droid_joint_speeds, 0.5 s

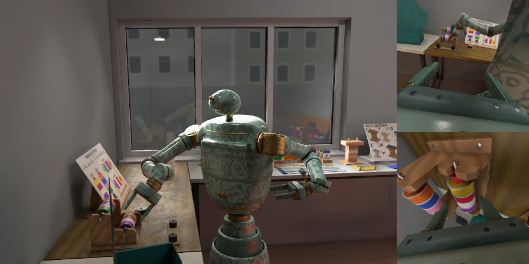R joints 70 24 -68 98 49 -100 40, 638 -102 913, 74 -5 -67, -54 55 -64, 72. L joints -66 5 51 137 164 -93 103, 148 285 943, 62 -77 -15, -78 -63 -4, 110. Torso joints 274. Base. Camera 1376 880 1419, -75 -64 -14, -65 76 -2

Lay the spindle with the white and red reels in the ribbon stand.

[0.02, -0.06, 0.15, 0.60, 0.59, -1.00, 0.62, 0.35, 0.00, 0.00, 0.00, 0.00, 0.00, 0.00, 0.00, 0.00, 0.000, 0.000, 0.000, 0.000]
